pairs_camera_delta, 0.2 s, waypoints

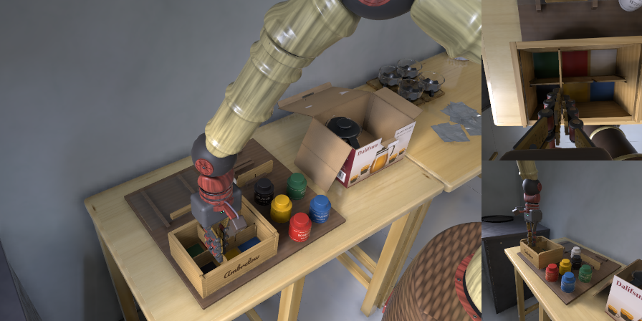R -48 193 982, -1 74 67, 82 -38 43, 2. Camera 1640, 1 -74 -67

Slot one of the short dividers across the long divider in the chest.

position x=+1 y=+12 z=+12 rotation rx=+0.0 ry=-0.1 rz=+0.1 grip=-2
